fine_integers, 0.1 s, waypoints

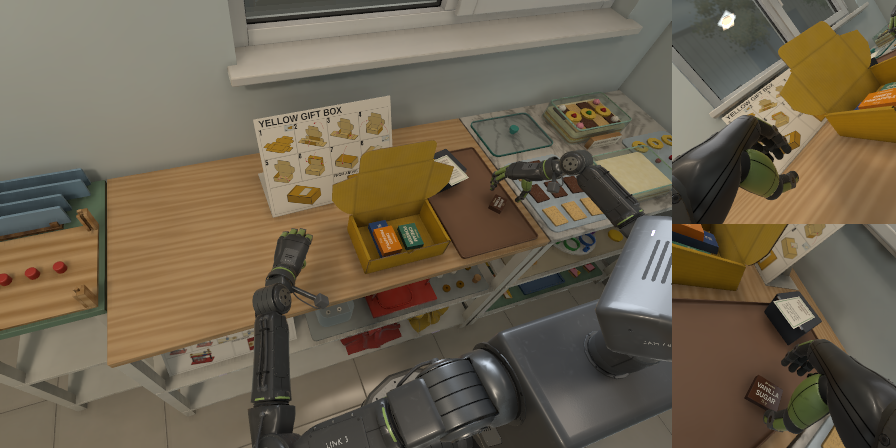R 557 -360 78, 1 0 -100, 79 61 1, 67, tips 15 7 124, 21 90 125, 4 88 125, -12 89 122, -27 84 111. L 501 322 117, 49 -30 -82, -70 42 -58, 25, tips 15 -27 125, 22 -67 125, 4 -67 126, -13 -67 121, -27 -70 109. Base. Camera -2 466 980, 53 -24 -82, -31 -95 7
55698,-35997,7799,13891,28080,79,6662,1544,725,12425,2086,8976,12548,376,8798,12516,-1238,8874,12159,-2665,8416,11054,50059,32182,11730,-13501,23879,-7585,2511,1522,-2677,12459,2150,-6716,12518,433,-6660,12565,-1288,-6701,12145,-2743,-6951,10890,0,0,0

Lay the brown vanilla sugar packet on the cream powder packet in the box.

55632,-36060,6574,14026,28049,71,5685,1543,1312,12425,2081,8563,12545,373,8641,12512,-1240,8553,12158,-2744,8702,10962,50066,32263,11699,-13485,23930,-7628,2556,1520,-2688,12459,2185,-6738,12505,436,-6655,12568,-1285,-6706,12141,-2745,-6966,10892,-15,24,1
